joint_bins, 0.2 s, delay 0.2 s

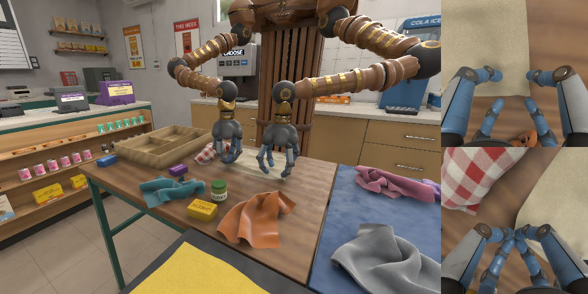R joints 28 67 -105 99 64 -80 -15, 599 -17 37, 0 0 -100, -2 100 0, 8, tips 0 -15 176, 13 0 175, 0 13 175, -12 0 175. L joints 53 68 -111 112 61 -80 25, 560 190 36, 0 0 -100, -76 65 0, 70, tips 0 44 179, 44 0 179, 0 -45 179, -44 0 178. Torso joints 435. Base. Camera 1256 401 391, -77 -53 -36, -56 83 -2

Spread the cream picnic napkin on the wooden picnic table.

128 128 128 128 128 128 128 8 128 128 128 128 128 128 128 128 128 128 128 128 128 126 127 126 126 129 129 92 128 128 128 128 128 128 128 128 128 128 128 128 128 128 128 128
